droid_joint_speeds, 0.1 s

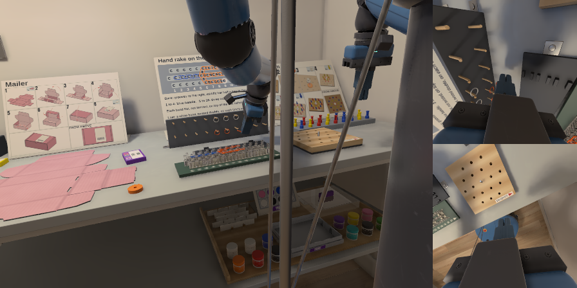R joints -5 -2 119 -1 -109 5, 435 -187 163, 14 0 -99, 0 -100 0, 2. L joints -21 18 67 -25 -65 -58, 611 105 47, 46 23 -86, -88 -3 -47, 1. Torso joints 755. Base. Camera -223 172 250, 96 5 -28, 2 -100 -8

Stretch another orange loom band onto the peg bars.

[0.00, 0.00, 0.00, 0.00, 0.01, 0.00, 0.94, 0.23, 0.26, -0.17, 0.64, -0.58, -1.02, 0.95, 0.001, 0.000, 0.000, 0.00]
